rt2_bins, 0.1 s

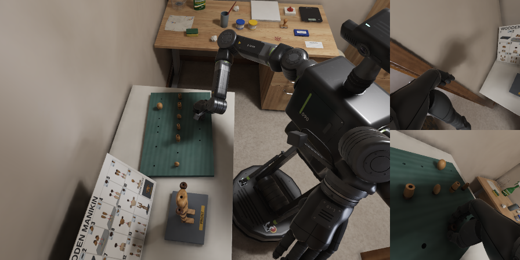R 327 -416 35, 0 -4 -100, 20 -98 4, 15, tips 15 31 125, 24 61 126, 6 60 125, -10 40 66, -21 39 59. L 434 263 527, 0 0 -100, -87 -50 0, 96, tips 15 12 123, 21 -106 124, 4 -106 125, -13 -107 122, -28 -104 102. Base. Camera 649 271 1050, -22 -51 -83, -91 41 -1

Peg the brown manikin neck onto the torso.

0 128 128 128 128 128 128 255 128 129 128 128 128 128 128 127 128 128 128 128 128 128 128 128 128 128 128 128 128 0 128 128 128 128 128 128 128 128 128 128 128 128 128 128 128 128 128 128
